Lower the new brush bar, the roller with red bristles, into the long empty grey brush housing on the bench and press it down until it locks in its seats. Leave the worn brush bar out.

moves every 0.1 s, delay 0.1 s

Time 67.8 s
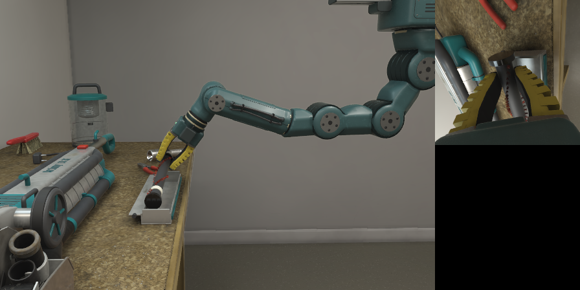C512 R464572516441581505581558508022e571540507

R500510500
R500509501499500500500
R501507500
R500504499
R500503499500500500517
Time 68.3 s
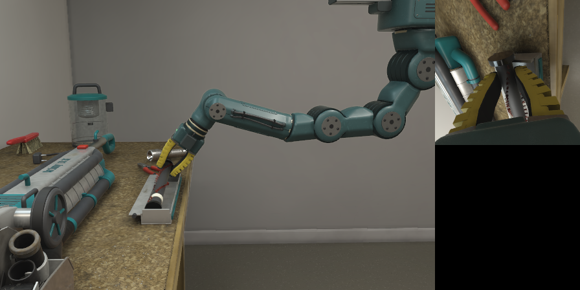C512 R464576516441580505580559508022e572543507

hold
hold
hold
hold
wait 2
R500500500500500498500
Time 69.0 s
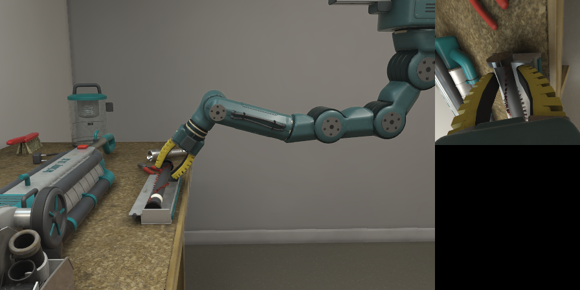C512 R464577516441580505581559508034e572543507

R500500500500500497500
R500499499500501496500
R500500499500501496500
R500500499500500496500
R500501499500500495500
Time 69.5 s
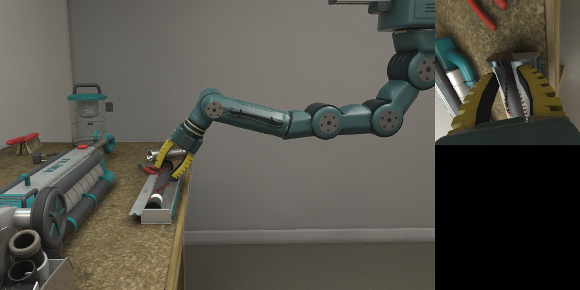C512 R464577516445583505584554507034e570540507

R500501499500500495500
R500500499500500496500
R501500500500501496500
R500500500500501496500
R499500499500500496500
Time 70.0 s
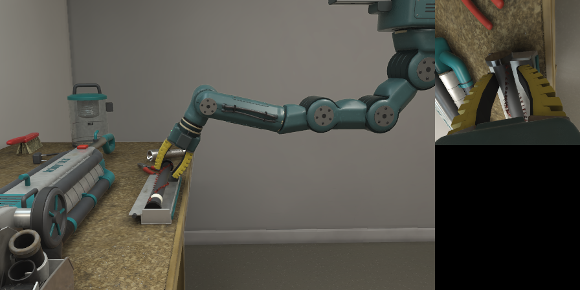C512 R465577515452588505588548507034e566535507

R500501499500500495500
R500501499501500495500
R499500499501500496500
R500500499500501496500
R500500499500501496500
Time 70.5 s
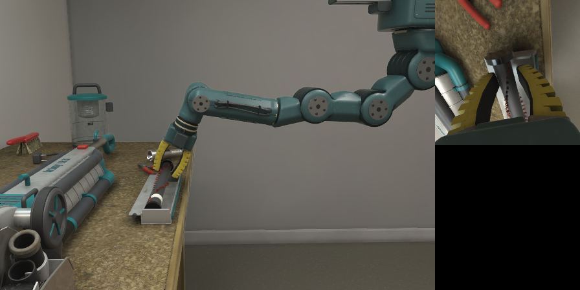C512 R464578515459591506591540507034e562529506

R500500499500500496500
R500500499500500496500
hold
hold
hold
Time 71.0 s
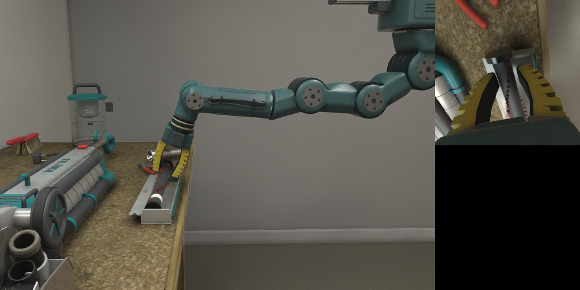C512 R464577514465594506594534506034e559523505

hold
R499500500500500499500
R499500500501501498500
hold
hold
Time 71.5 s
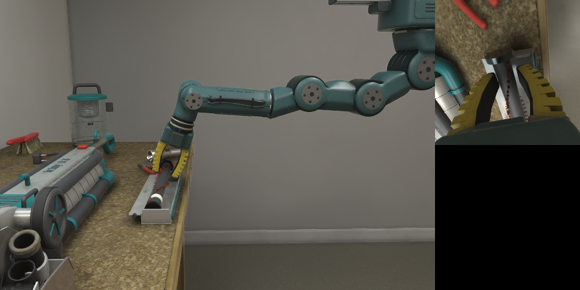C512 R464578514467594507594533506034e558522505

hold
R500500500500500500466
hold
hold
hold
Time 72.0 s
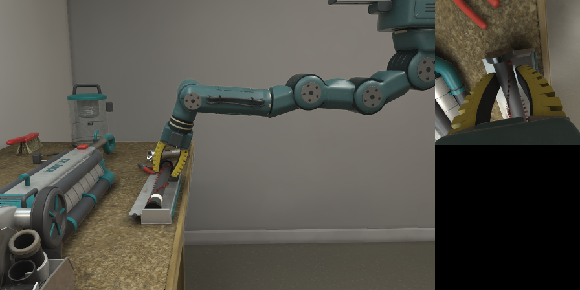C512 R464578514467594507594532506026e557521505

hold
hold
hold
hold
R500497500
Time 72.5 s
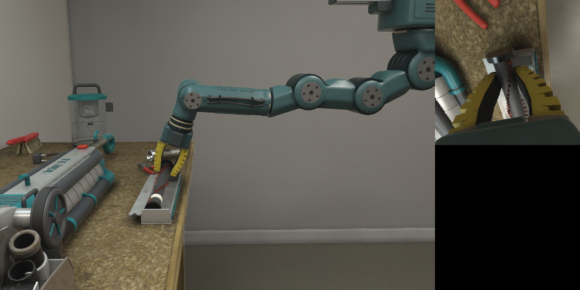C512 R464577514467594507594532506023e557521505

R501492500
R500490498499499500500
R500491495498498499500
R501493493497497498500
R501495492496497498500
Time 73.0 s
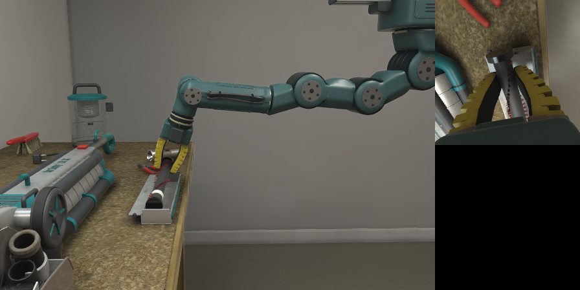C512 R464574513468595506595532507023e557520505

R501497492495497498500
R501498494496497499500
R500499496
hold
hold
